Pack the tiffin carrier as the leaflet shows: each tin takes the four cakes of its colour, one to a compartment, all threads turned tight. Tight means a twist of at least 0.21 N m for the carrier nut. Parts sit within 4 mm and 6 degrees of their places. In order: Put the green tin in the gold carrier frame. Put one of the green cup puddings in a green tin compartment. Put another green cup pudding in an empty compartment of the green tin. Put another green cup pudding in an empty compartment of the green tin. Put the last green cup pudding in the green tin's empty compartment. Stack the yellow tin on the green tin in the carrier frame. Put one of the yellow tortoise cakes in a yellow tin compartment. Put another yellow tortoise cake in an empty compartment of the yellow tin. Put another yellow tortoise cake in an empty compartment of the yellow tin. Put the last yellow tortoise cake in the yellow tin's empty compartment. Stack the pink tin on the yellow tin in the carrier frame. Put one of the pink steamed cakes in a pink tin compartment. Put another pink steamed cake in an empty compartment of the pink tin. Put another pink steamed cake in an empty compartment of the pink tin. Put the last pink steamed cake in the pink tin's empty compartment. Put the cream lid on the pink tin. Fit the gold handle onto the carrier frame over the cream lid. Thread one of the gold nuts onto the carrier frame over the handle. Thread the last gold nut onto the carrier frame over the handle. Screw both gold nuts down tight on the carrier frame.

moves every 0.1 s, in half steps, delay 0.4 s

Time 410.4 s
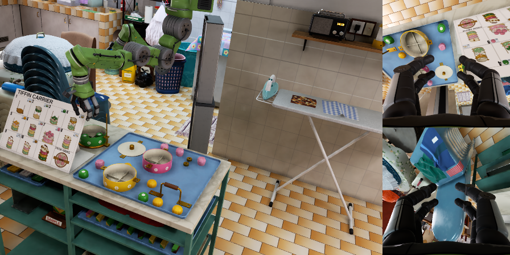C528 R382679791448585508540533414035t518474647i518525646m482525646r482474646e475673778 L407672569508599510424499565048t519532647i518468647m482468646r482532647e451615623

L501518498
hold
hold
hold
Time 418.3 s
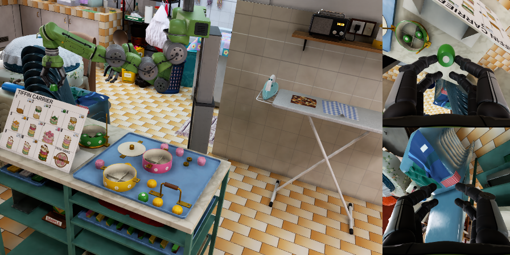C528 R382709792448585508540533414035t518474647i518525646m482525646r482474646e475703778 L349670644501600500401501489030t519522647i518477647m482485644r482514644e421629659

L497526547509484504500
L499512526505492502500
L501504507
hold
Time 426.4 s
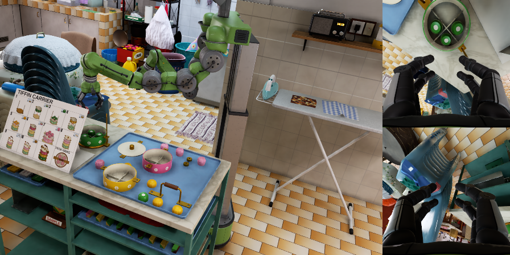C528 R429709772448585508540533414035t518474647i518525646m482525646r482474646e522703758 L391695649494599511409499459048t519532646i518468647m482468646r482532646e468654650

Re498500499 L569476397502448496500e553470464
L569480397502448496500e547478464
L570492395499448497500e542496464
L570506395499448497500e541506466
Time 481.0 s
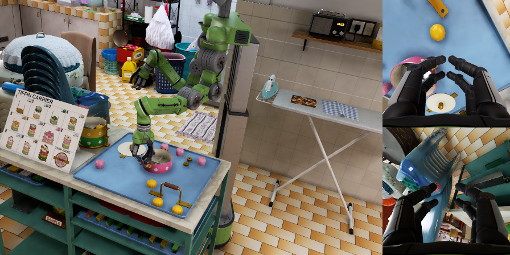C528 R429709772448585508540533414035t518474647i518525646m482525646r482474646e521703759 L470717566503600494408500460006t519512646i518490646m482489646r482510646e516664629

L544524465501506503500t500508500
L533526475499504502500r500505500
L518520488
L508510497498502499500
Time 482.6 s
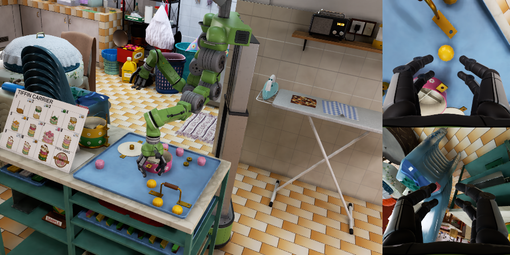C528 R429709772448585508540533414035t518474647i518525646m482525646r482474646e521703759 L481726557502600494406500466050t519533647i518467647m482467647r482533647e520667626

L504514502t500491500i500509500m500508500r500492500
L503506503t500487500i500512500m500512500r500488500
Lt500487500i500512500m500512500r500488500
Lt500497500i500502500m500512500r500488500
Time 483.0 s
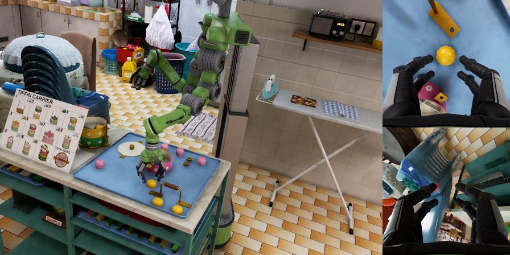C528 R429709772448585508540533414035t518474647i518525646m482525646r482474646e521703759 L480734557502600495406500465050t519533647i518467647m482467647r482533647e520670626

Lt500496498i500506498m500502499r500498499
Lt500494497i500511496m500502498r500498498
L502500501i500510497
Lt500491498i500512497m500504499r500496499
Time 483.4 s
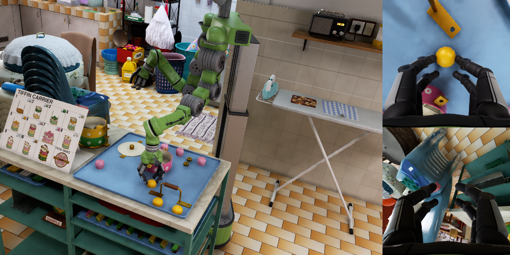C528 R429709772448585508540533414035t518474647i518525646m482525646r482474646e521703759 L480736557502600494406500466033t519523648i518474648m482479647r482521647e520671626

hold
hold
L501486503500502500500
L498466504
L491438511500506500500
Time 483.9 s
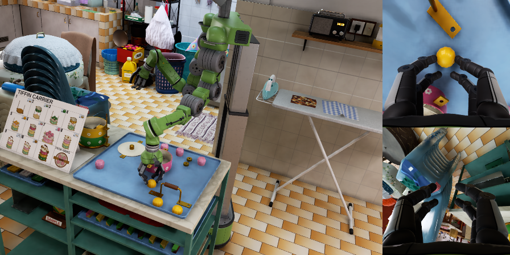C528 R429709772448585508540533414035t518474647i518525646m482525646r482474646e521703759 L480736557502600494406500465031t519522647i518475647m482484645r482516645e520672626

L476420524500512500500t500496499i500506499m500502499r500498499
L452418544500524500500
L447440551501528498500t500500501i500499502m500500502r500500502
L468470532i500498501m500499501r500501501
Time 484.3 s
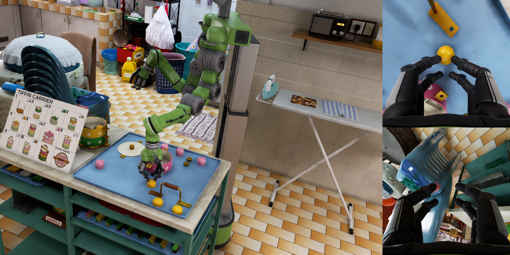C528 R429709772448585508540533414035t518474647i518525646m482525646r482474646e521703759 L480731558502600494406500467015t519515645i518484645m482486645r482514645e520670626

L491492509502504501500t500503502i500496502m500496502r500504502
Lt500501501i500499501m500500501r500500501
L503498499t500497499i500505499m500505499r500495499
Lt500499500i500501500m500501500r500499500
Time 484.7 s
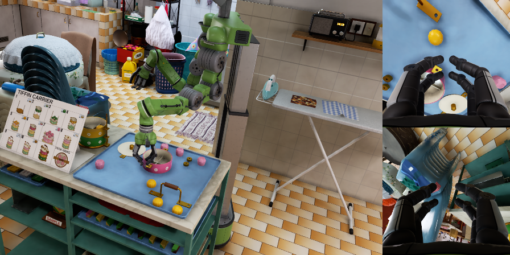C528 R429709772448585508540533414035t518474647i518525646m482525646r482474646e521703759 L471717566501600494402500482011t519513645i518487645m482487645r482513645e518664629

hold
Lm500498501r500502501
Li500499501
hold
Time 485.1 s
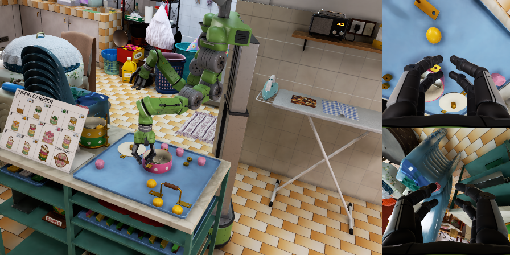C528 R429709772448585508540533414035t518474647i518525646m482525646r482474646e522703759 L470717566501600494402500482010t519513646i518487646m482488646r482512646e518664630

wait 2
L514502493500502500500t500504500i500497500m500497500r500503500
L525510483500506500500t500509500i500491500m500491500r500509500
L541520472500510500500t500514500i500486500m500486500r500514500
L548526466500510500500t500515500i500484500m500484500r500516500
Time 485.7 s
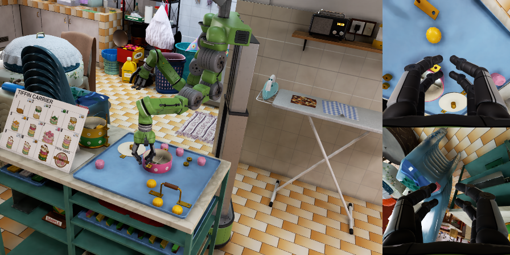C528 R429709772448585508540533414035t518474647i518525646m482525646r482474646e521703759 L470717566501600494402500482012t519514647i518486647m482486647r482514647e518664629

L542528470500508500500i500489500
L526522481498506499500
L515514491498504499500
L508506497
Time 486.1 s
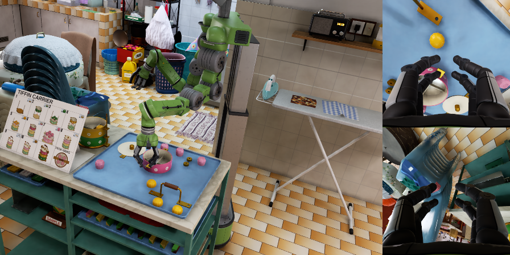C528 R429709772448585508540533414035t518474647i518525646m482525646r482474646e521703759 L475719562501600494401500486029t519523647i518478647m482478647r482522647e519665628

hold
hold
hold
hold
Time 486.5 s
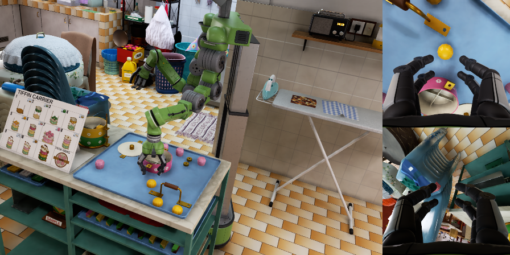C528 R429709772448585508540533414035t518474647i518525646m482525646r482474646e521703759 L481724557501600494400500491050t519533647i518467647m482467647r482533647e521666627

hold
L504508502
L504522502
L501536503
L502544501499500502500
L502540501
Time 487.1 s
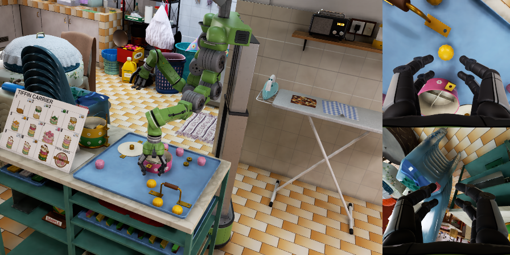C528 R429709772448585508540533414035t518474647i518525646m482525646r482474646e521703759 L481725557501600494400500491050t519533647i518467647m482467647r482533647e521667627

L504528502t500497500i500503500m500503500r500497500
L503514503t500491500i500509500m500508500r500492500
L503506503t500488500i500512500m500512500r500488500
L501502503t500488500i500513500m500512500r500488500
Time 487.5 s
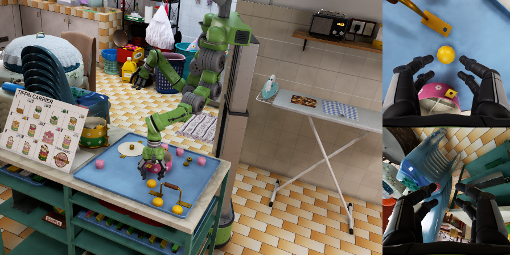C528 R429709772448585508540533414035t518474647i518525646m482525646r482474646e521703759 L481732557501600494400500491050t519533647i518467647m482467647r482533647e521670627

Lt500500499i500500499m500512500r500488500
Lt500496499i500507498m500502499r500498499
Lt500494498i500511497m500502498r500498498
Lt500493498i500510497
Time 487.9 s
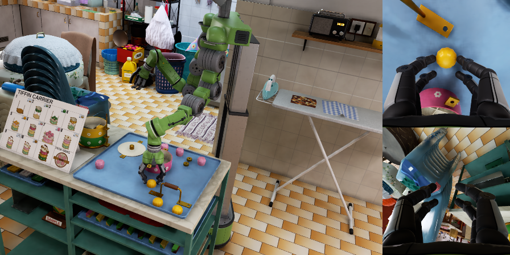C528 R429709772448585508540533414035t518474647i518525646m482525646r482474646e521703759 L482736557500600494400500491037t519526647i518473647m482474647r482526647e521672627

Lt500492498i500512497m500503499r500497499
hold
hold
L502492501
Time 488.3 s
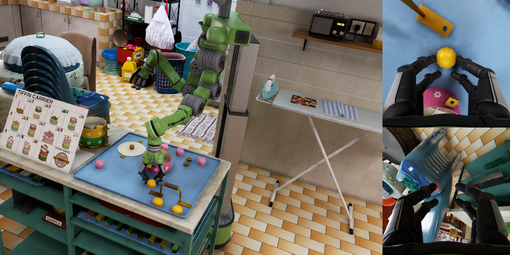C528 R429709772448585508540533414035t518474647i518525646m482525646r482474646e521703759 L482736557500600494400500491034t519525647i518474647m482482645r482518645e521672627

L502482501
L501462503500502500500
L495442507500504500500t500493498m500501499r500499499
L476426524500510500500i500505499m500502499r500498499
L455420543500518500500t500497500i500503500m500502500r500498500
L449438545500520500500t500500502i500499503m500499503r500501503e484480512
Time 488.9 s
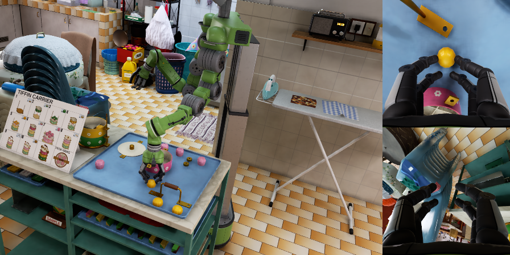C528 R429709772448585508540533414035t518474647i518525646m482525646r482474646e521703759 L482735557500600494400500491027t519522646i518478646m482485645r482515645e521671627

L471472526t500499502i500499503m500499503r500501503e488494503
L492494508503504499500t500500501i500500501m500500501r500500501e495500498
Li500501500m500500501r500499500
Lm500501500
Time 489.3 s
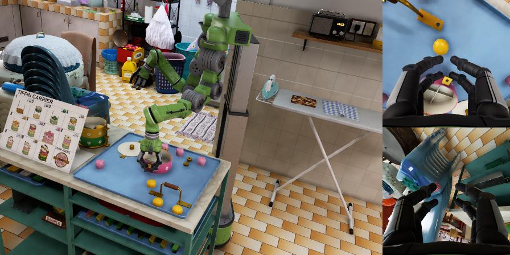C528 R429709772448585509540533414035t518474647i518525646m482525646r482474646e521703759 L476721562500600493400499499012t519515645i518487644m482486644r482514644e520666629

hold
hold
hold
L501498503
